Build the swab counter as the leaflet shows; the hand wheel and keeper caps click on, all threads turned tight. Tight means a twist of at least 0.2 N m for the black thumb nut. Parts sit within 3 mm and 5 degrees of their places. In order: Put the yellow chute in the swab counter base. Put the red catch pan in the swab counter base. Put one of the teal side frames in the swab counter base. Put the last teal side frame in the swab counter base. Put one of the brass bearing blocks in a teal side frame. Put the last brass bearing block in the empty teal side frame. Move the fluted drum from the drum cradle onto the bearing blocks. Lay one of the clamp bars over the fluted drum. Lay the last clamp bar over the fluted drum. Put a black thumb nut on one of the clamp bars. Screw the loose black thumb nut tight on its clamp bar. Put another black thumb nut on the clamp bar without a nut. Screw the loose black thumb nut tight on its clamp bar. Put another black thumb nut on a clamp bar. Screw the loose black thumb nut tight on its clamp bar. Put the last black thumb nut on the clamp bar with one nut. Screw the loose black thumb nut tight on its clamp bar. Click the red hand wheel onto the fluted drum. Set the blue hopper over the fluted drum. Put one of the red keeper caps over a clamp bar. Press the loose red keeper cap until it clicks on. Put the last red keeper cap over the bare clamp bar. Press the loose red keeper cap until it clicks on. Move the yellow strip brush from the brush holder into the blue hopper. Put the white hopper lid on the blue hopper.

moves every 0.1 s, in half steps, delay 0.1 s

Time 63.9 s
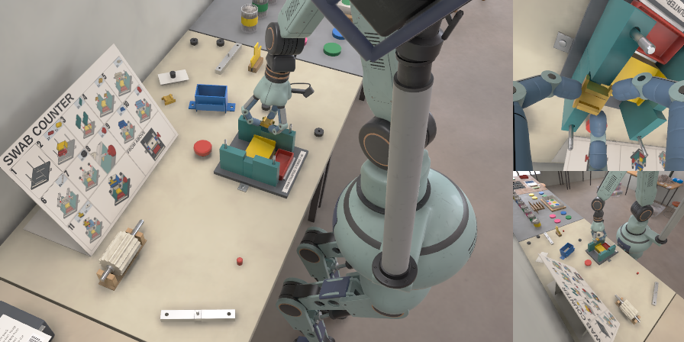C551 R511734475487598485459481411032t500474632i520511632m480511632e549601445

R498502501491498478500
R496502501494498483500
R497502497
R499504496505500496500
R499506498513500494500
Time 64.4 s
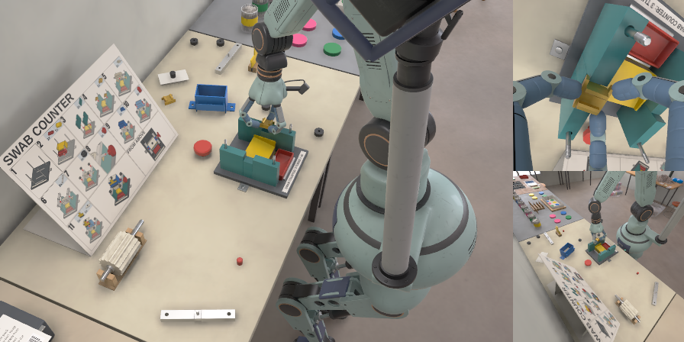C551 R511735474499598483458484411032t500474632i520511632m480511632e545603448

R499510498516500493500
R499510498518500492500
R500510500515500493500
R498510501511500496500
R498510501
